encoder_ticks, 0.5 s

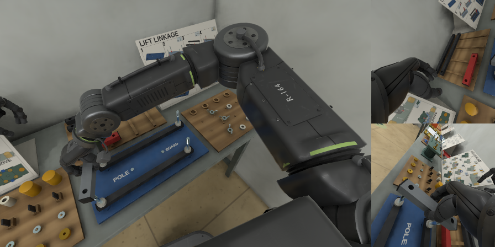R joints 100 9 -104 103 92 -39 9, 387 153 134, -1 0 -100, 7 100 0, 20, tips 13 21 104, 20 54 105, 5 54 105, -8 35 47, -18 35 43. L joints 128 70 -123 113 88 -54 25, 516 290 223, 0 0 -100, -95 32 0, 27, tips 12 -19 105, 20 -59 105, 6 -59 106, -8 -34 55, -17 -32 50. Torso joints 655. Base. Head -20 50. Camera 126 -25 541, 60 -22 -77, -34 -94 0
3187,2148,861,3222,3090,1605,2154,20,13,21,104,20,54,105,5,54,105,-8,35,47,-18,35,43,3509,2848,648,3328,3050,1434,2327,27,12,-19,105,20,-59,105,6,-59,106,-8,-34,55,-17,-32,50,655,0,0,2048,1818,2615

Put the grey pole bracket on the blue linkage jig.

3166,2149,852,3218,3076,1620,2145,5,15,37,99,19,46,103,5,47,102,-8,36,47,-18,35,43,3510,2848,648,3329,3050,1434,2328,27,12,-19,105,20,-59,105,6,-58,106,-8,-34,55,-17,-32,50,655,0,0,2048,1819,2615
